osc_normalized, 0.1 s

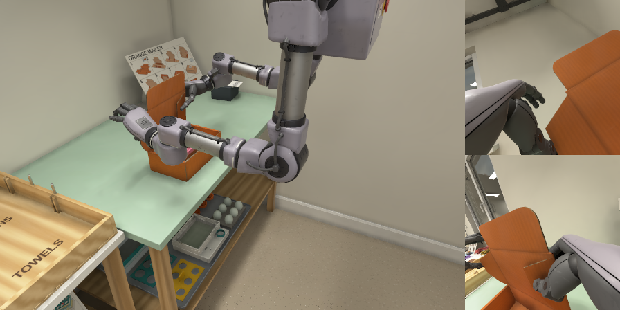R 550 -87 916, -3 83 -56, 96 18 22, 4, tips 15 30 124, 21 52 124, 5 48 125, -11 48 121, -29 50 110. L 560 154 949, 83 -26 -50, -49 10 -87, 74, tips 13 -3 124, 25 -91 125, 5 -92 125, -15 -92 122, -37 -90 109. Base. Camera -143 858 1430, 38 -76 -53, -90 -44 -1

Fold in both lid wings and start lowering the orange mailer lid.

[0.000, 0.000, 0.000, 0.000, 0.000, 0.000, 1.00, 0.000, 0.000, 0.000, 0.000, 0.000, 0.000, 0.000, 0.000, 0.000, 0.000, 0.000, 0.000, 0.000, 0.000, 0.000, -0.036, -0.021, -0.005, 0.000, 0.000, 0.000, -0.56, 0.007, 0.005, 0.003, 0.000, 0.000, 0.000, 0.000, 0.000, 0.000, 0.000, 0.000, 0.000, 0.000, 0.000, 0.000, 0.000, 0.000, 0.000]
